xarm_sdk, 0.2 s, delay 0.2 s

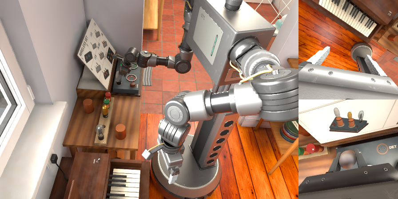R 462 -375 864, 41 -12 -90, -30 -95 0, 39. L 448 447 1169, 0 0 -100, 0 -100 0, 110. Base. Camera 670 821 1941, -24 -65 -73, -96 28 6
right.set_servo_cartesian([461.9, -375.0, 863.7, -179.8, -25.3, -17.4])
right.set_gripper_position(301)
left.set_servo_cartesian([447.5, 447.2, 1168.8, 179.9, -0.1, 0.0])
left.set_gripper_position(850)
base.move(0.0, 0.0, 0.0)

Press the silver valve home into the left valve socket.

right.set_servo_cartesian([463.4, -376.4, 861.7, -179.9, -25.3, -17.4])
right.set_gripper_position(226)
left.set_servo_cartesian([450.2, 445.5, 1168.8, 180.0, 0.0, 0.0])
